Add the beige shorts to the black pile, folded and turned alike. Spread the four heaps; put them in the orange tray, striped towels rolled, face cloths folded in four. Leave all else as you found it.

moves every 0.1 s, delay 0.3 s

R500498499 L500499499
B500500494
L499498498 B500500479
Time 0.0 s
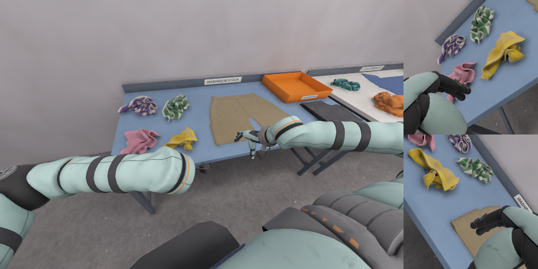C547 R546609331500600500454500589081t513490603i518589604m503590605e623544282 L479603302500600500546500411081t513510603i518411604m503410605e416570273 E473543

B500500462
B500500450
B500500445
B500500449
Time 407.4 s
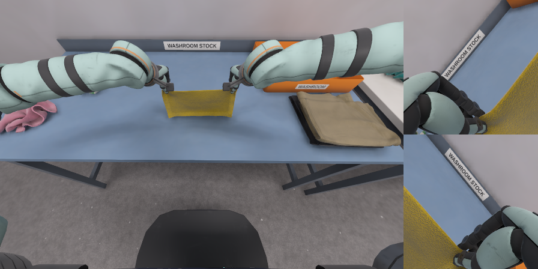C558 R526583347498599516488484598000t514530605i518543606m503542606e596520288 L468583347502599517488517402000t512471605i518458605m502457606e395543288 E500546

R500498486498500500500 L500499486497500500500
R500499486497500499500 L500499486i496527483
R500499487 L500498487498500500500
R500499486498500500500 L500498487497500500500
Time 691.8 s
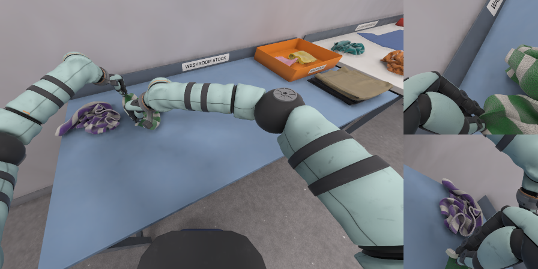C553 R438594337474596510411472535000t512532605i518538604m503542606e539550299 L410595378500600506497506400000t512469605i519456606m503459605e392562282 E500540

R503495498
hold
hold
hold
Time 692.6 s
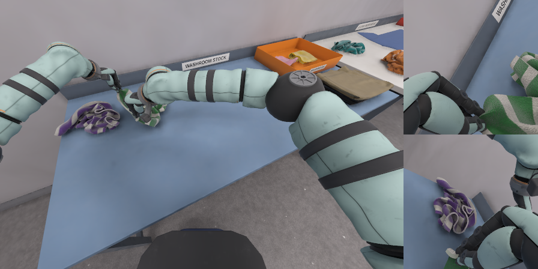C553 R442588336477597510412474539000t512532605i518538604m503542606e542541300 L409588375500600508497508400000t512469605i519456606m503459605e387557278 E500540

hold
R511489500502502498500 L506489495502498500500
R520479501503504495500 L511479492504496500500
R524475501504504494500 L513474491505496499500
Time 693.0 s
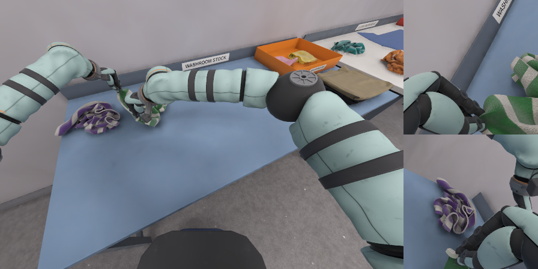C553 R442588336476597510412474539000t512532605i518538604m503542606e542541300 L410588375501600509497509400000t512468605i519456606m503459605e387557277 E500540

R524476501504504495500 L513475491504496499500
R524476502503505495500 L513476492504495499500
R523476502503505494500 L513477492504495499500
R523476502503504494500 L513476492504496499500
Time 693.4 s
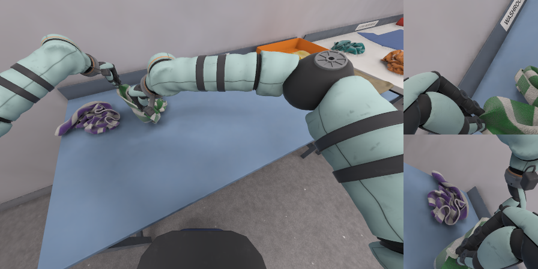C553 R450580337483597516412478542000t512533605i518538604m503542606e547534300 L414580372501599515502515401000t512468605i519456606m503459605e385555276 E500540

R523476502504504494500 L513476491504496499500
R523476502504504494500e510478493 L513476491505495500500
R523477502503504495500 L513476492505496500500
R524478504504504497500 L516478495504497499500
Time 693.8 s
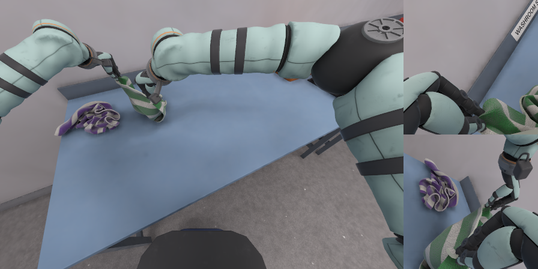C553 R460570339493597522414483547000t512533605i518538604m503542606e554524298 L419570369501598521510521403000t512468605i519456606m503459605e384551275 E500540

R525479505505503499500 L520480498504498499500
R526480506505503501500 L523480499505498499500
R526481507505503501500 L522480498506498499500
R526480506505503501500 L522480498505499500500
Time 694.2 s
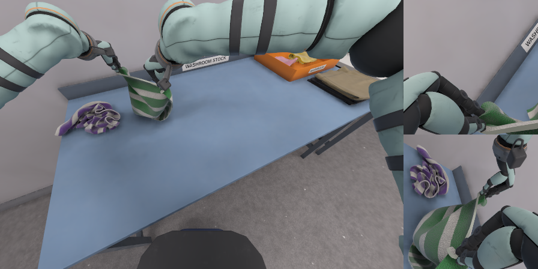C553 R470560341500596529416484551000t512533605i518538604m503542606e560516295 L425561368500596528515528405000t512468605i519456606m503459605e385548276 E500540

R525479506504503501500 L521480498505499500500
R525480506504504501500 L521479498505499499500
R525481506505504501500 L522480498505498499500
R526480506505503501500 L522480498506498499500
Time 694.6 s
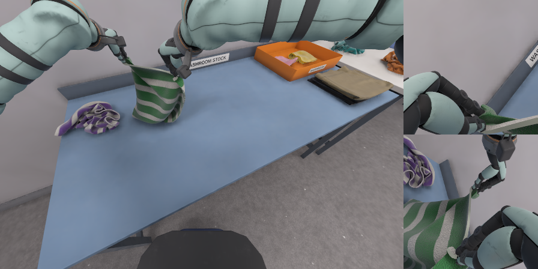C553 R481552345499593536418479554000t512533605i518538604m503542606e570512292 L435552367500594535518535408000t512468605i519456606m503459605e388546280 E500540

R526480507505503501500 L522480498506499500500
R525481506505503502500 L522480498505499500500
R525480506505503502500 L521480498505498499500
R525480506505503501500e516497491 L521480498505498499500
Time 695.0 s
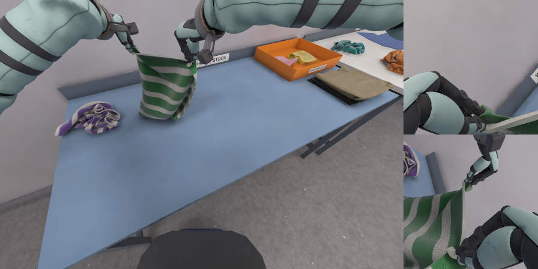C553 R492544348499591542422473556000t512533605i518537604m503543606e579510289 L444544367501590543521542412000t512468605i519456606m503459605e393543284 E500540

R525480506505503501500e515496490 L522480498505499499500
R525480506505504501500 L521480498505499499500
R525481506505504501500 L521481498506498500500
R525480507506503501500 L521481498506498500500
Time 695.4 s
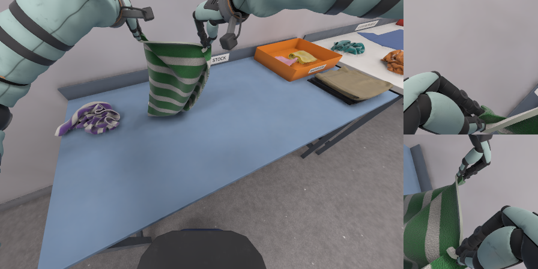C553 R503536352499587549425467557000t511533605i518537604m503543606e587509285 L453536368500587549523548415000t512468605i519456606m503459605e400541289 E500540

R523482506505503501500 L519482498505499499500
R514488503503502501500 L512488498503499499500
hold
R500498499
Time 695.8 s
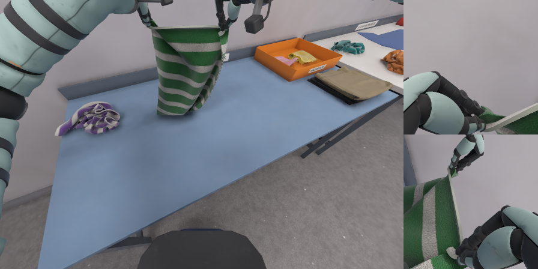C553 R514527356500583556428461557000t511533605i518537604m503543606e594508281 L463528368500583556526554420000t512468605i519456606m503459605e408537293 E500540

hold
hold
hold
hold
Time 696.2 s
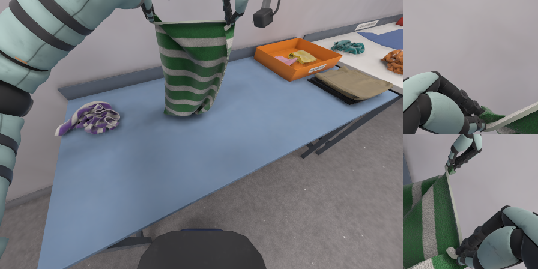C553 R516526356500582557429459557000t511533605i518537604m503543606e596508279 L465526368500582557527555421000t512468605i519456606m503459605e410536294 E500540

hold
hold
Lm502514492
hold
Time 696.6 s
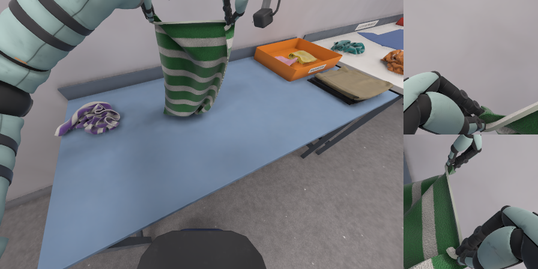C553 R516526356500582557429459557000t511533605i518537604m503543606e595508279 L465526368500582557527555421000t512468605i519456606m503459605e410536294 E500540

hold
hold
hold
Lm501514491
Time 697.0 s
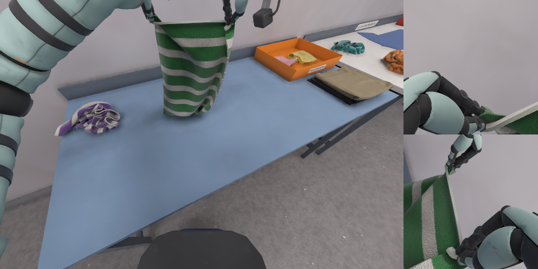C553 R516526356500582557429459558000t511533605i518537604m503543606e596508279 L465526368500582557527555421000t512468605i519456606m503459606e410536294 E500540

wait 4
R503485500503502501500 L502484497503500500500e503492500
R505471502505503502500 L504471495505499500500
R507467503506503502500 L505467494506499499500
R507467503506503502500 L506467495506499499500
R507467504506503503500 L505467495506499499500
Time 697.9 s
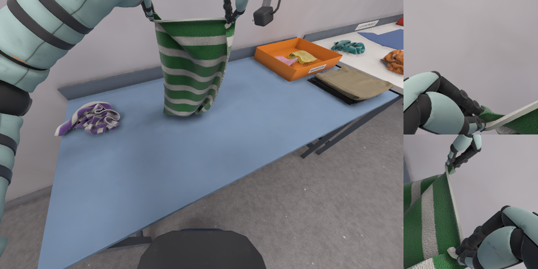C553 R517523357500581559430458558000t511533605i518537604m503543606e596508279 L465523367500581559527557422000t512468605i519456606m504459605e411534294 E500540

R507467504506503503500 L505467495506499499500
R506467504506503502500e496493497 L505468495506499500500
R506468504506503502500e494492498 L505468495506500500500
R506468503506503503500 L505467495506500499500
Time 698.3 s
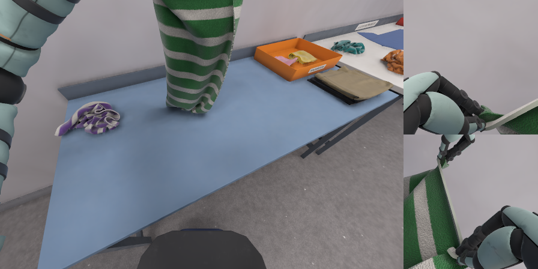C553 R520509359499576565434451557000t511533605i518537604m503543606e595505277 L467509366500576565529563428000t512468605i519456606m504459605e415529294 E500540

R506467503506503503500 L505467495506499499500
R507467504506503502500 L505468495507499499500
R506470503506503502500 L504470495506499499500e508485496
R503481501504502502500 L502481496504499500500e504491497
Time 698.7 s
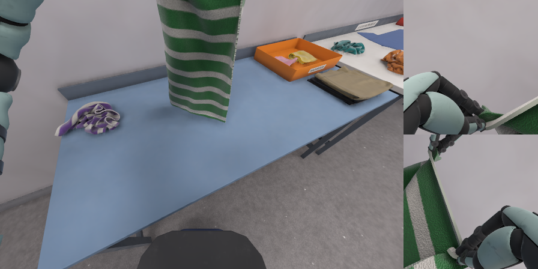C553 R522495362499570571438443555000t511533605i518537604m503543606e593502276 L470495365500570571530568433000t512468605i519456606m504459605e419522294 E500540

L500492497
R500498499
hold
hold
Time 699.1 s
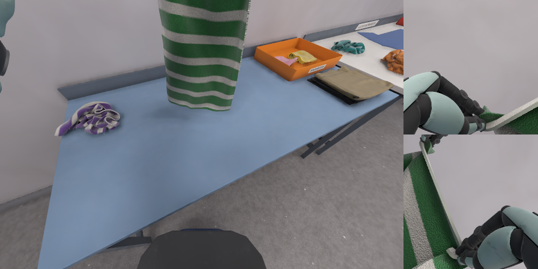C553 R525483364499565576442438553000t511533605i518537604m503543606e591500276 L472484364500564576531573439000t512468605i519456606m504459605e423516293 E500540

B501496503
B504488511
B508477521
B511466530
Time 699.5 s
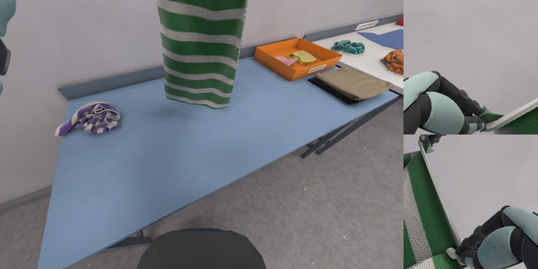C553 R525483364499564577442437552000t511533605i518537604m503543606e591500276 L472483364499564577531573439000t512468605i519456606m504459605e423516293 E500540

B514457538
B518450545
B520445550
B521442553
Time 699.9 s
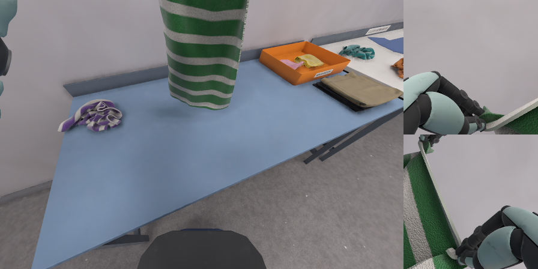C553 R525483364500564577442437552000t511533605i518537604m503543606e593500277 L472483364500564577532573439000t512468605i519456606m504459606e425516294 E500540

B522440554
B522440554
B521443551
B518449546
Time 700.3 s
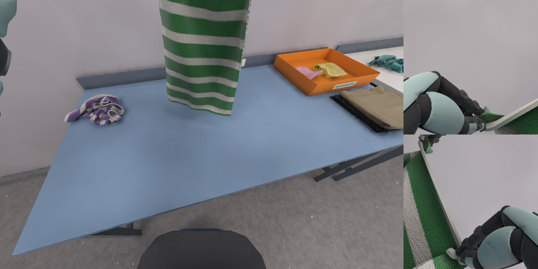C553 R525483364499564577443437552000t511533605i518537604m503543606e592500279 L472483364499564577531573439000t512468605i519456606m504459606e425516293 E500540

B515456540
B513464533
B509473524
B505484515
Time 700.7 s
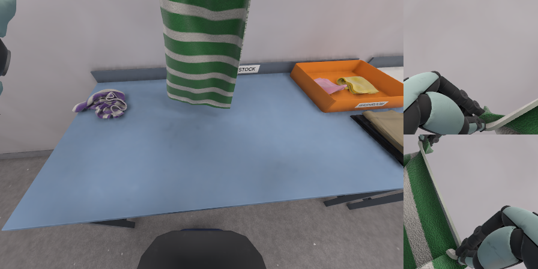C553 R525483364499564577443437553000t511533605i518537604m503543606e589500276 L472483364499564577531573439000t512468605i519457606m504459606e422516293 E500540

hold
hold
hold
hold
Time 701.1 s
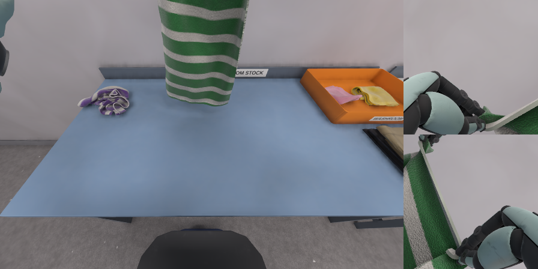C553 R524483364499564577443437553000t511534604i518537604m503543606e589499275 L472483364499564577531573439000t511468605i519457606m504459606e422516292 E500540

hold
hold
hold
hold
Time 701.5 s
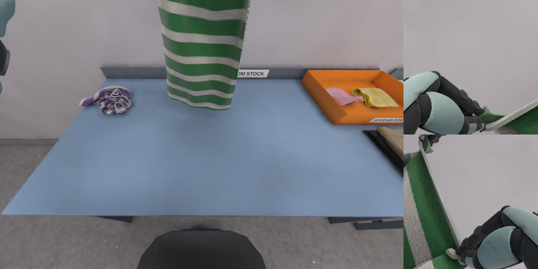C553 R525483364500564577442437552000t511534604i518537604m503543606e591500276 L472483364500564577532573439000t511468605i519457606m504459606e424516293 E500540

hold
R499498498
hold
L500499499
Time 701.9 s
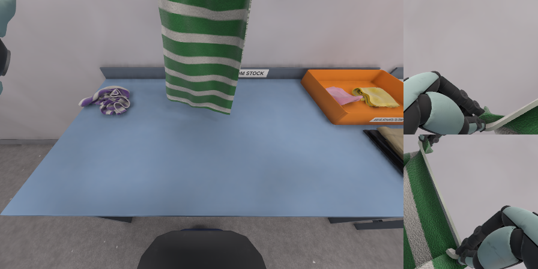C553 R525483364499564577443437552000t511534604i518537604m503543606e591500276 L472483364499564577531573439000t511468605i519457606m504459606e423516293 E500540

hold
hold
hold
hold
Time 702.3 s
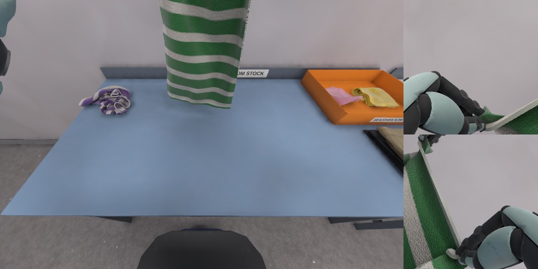C553 R525483364500564577443437552000t511534604i518537604m503543606e591500276 L472483364499564577531573439000t511468605i519457606m504459606e423516293 E500540

hold
hold
hold
hold
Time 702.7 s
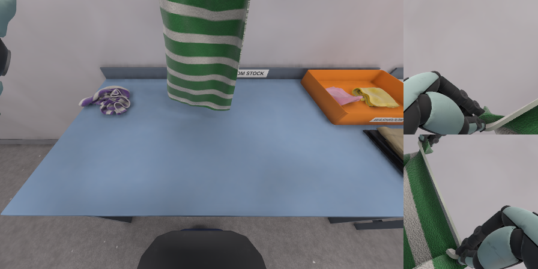C553 R525483364500564577443437552000t511534604i518537604m503543606e591500276 L472483364499564577531573439000t511468605i519457606m504459606e423516293 E500540

hold
hold
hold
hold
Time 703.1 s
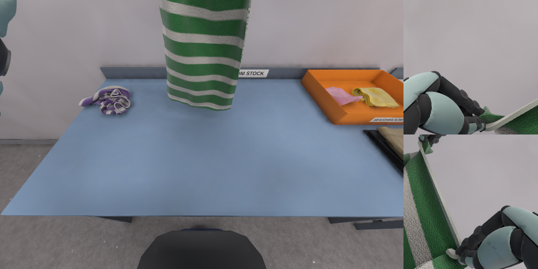C553 R525483364500564577443437552000t511534604i518537604m503543606e591500276 L472483364499564577531573439000t511468605i519457606m504459606e423516293 E500540

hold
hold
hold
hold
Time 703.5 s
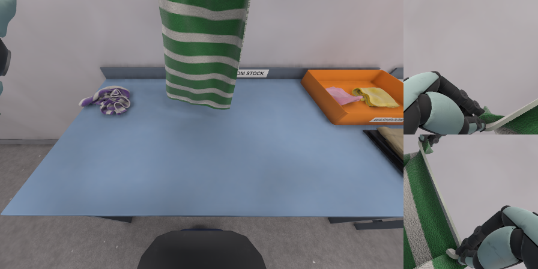C553 R525483364500564577443437552000t511534604i518537604m503543606e591500276 L472483364499564577531573439000t511468605i519457606m504459606e423516293 E500540

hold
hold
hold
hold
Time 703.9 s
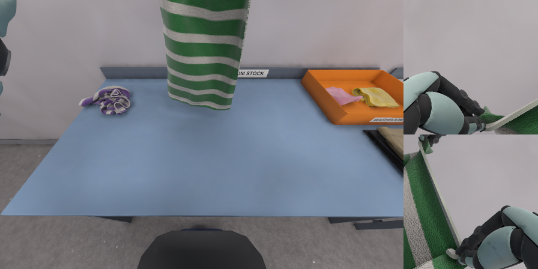C553 R525483364500564577443437552000t511534604i518537604m503543606e591500276 L472483364499564577531573439000t511468605i519457606m504459606e423516293 E500540

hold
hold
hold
R499501512502501501500 L499501511502502502500
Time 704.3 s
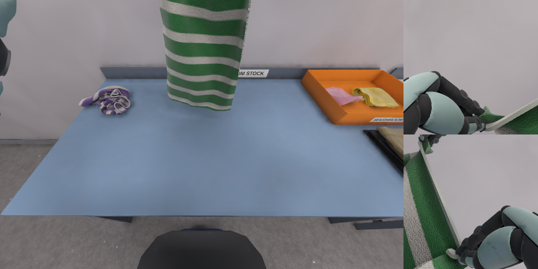C553 R525483364500564577443437552000t511534604i518537604m503543606e591500276 L472483364499564577531573439000t511468605i519457606m504459606e423516293 E500540

R499503526503502502500 L498504525503503504500
R499504532504503503500 L497506531504503505500
R499503531505503503500 L498505531504504505500
R499502530505502503500 L498504530504504505500
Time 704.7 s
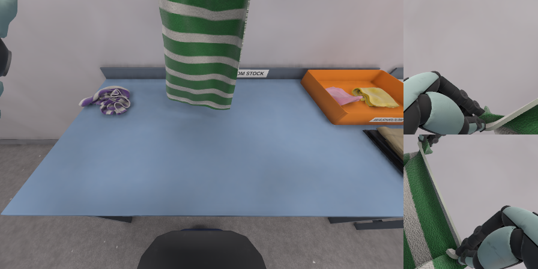C553 R524483366500563577443436552000t511534604i518537604m503543606e589500278 L472484366500563578530574440000t511468605i519457606m504459606e423517294 E500540

R499502528505502503500 L498505528505504505500
R500506525505503503500 L499507525505503504500
R500510523504503503500 L499511523505503503500
R500512523504502503500 L499512522505503503500e505505504
